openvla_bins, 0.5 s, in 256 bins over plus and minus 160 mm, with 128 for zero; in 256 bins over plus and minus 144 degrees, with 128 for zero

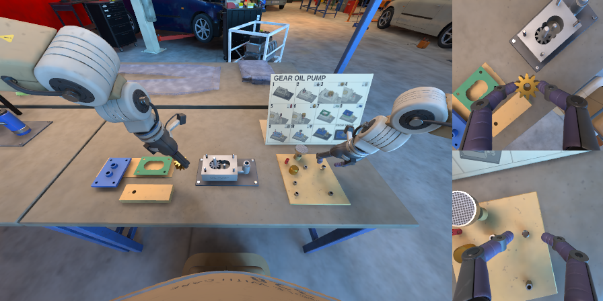R 392 47 574, 9 37 93, 97 19 -17, 44, tips 0 -31 146, 0 30 147. L -143 32 470, 16 50 85, 77 48 -42, 30, tips 0 23 146, 0 -23 146. Base. Head 0 48. Camera 516, 0 -67 -75

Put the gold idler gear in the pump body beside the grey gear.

128 128 128 128 128 128 89 128 128 128 128 128 128 213 106 152 129 143 143 29 128 128 128 128 128 128 128 128 128 128 128
